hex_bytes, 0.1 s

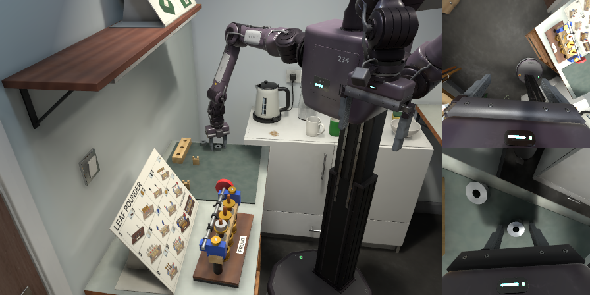R -50 906 1494, 0 100 -1, 96 0 29, 56. L 289 354 619, 0 100 0, -63 0 78, 110. Base. Camera 930, -2 52 85, 100 4 0

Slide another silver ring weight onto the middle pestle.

800800800800800800BB08008047FC800800800000800800800
